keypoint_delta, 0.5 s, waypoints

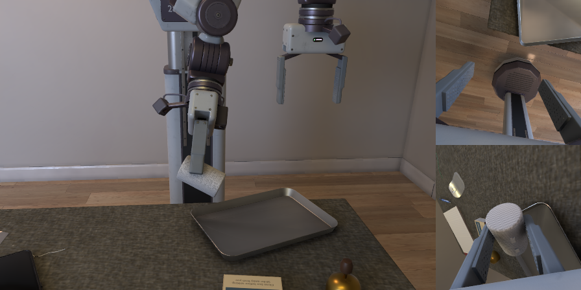R -38 290 614, -9 81 -58, -7 58 81, 44. L 182 185 763, 0 100 0, -100 0 -7, 104. Camera 388, 0 35 94, 100 0 0

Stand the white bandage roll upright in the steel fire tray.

R540511518529466479474459439 L500500500500501500500501500
